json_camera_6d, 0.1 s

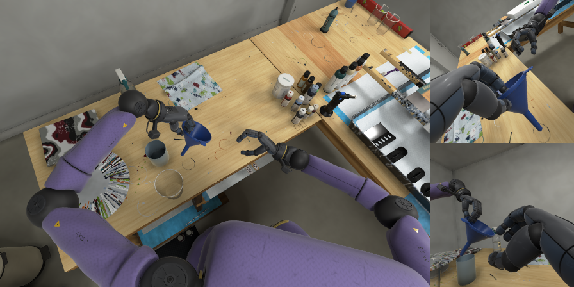R 97 8 751, -94 21 28, -28 -93 -24, 34, tips 17 16 105, 26 65 107, 7 65 107. L -103 -41 700, 8 54 84, -85 48 -23, 0, tips 17 -33 105, 26 -46 106, 7 -46 106. Camera 906, 5 -40 -91
{"right": {"position": [0.097, 0.008, 0.751], "rotation": [-0.211, 0.300, -0.930, -0.281, -0.930, -0.236], "gripper": 0.034, "thumb": [0.017, 0.016, 0.105], "index": [0.026, 0.065, 0.107], "middle": [0.007, 0.065, 0.107]}, "left": {"position": [-0.103, -0.041, 0.700], "rotation": [0.528, 0.688, -0.498, -0.846, 0.481, -0.232], "gripper": 0.000, "thumb": [0.017, -0.033, 0.105], "index": [0.026, -0.046, 0.106], "middle": [0.007, -0.046, 0.106]}}

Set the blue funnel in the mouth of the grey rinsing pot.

{"right": {"position": [0.132, 0.019, 0.737], "rotation": [-0.208, 0.301, -0.931, -0.282, -0.930, -0.237], "gripper": 0.033, "thumb": [0.017, 0.016, 0.106], "index": [0.026, 0.065, 0.107], "middle": [0.007, 0.065, 0.107]}, "left": {"position": [-0.130, -0.043, 0.674], "rotation": [0.591, 0.682, -0.430, -0.790, 0.596, -0.140], "gripper": 0.000, "thumb": [0.019, -0.048, 0.099], "index": [0.026, -0.035, 0.101], "middle": [0.007, -0.041, 0.103]}}
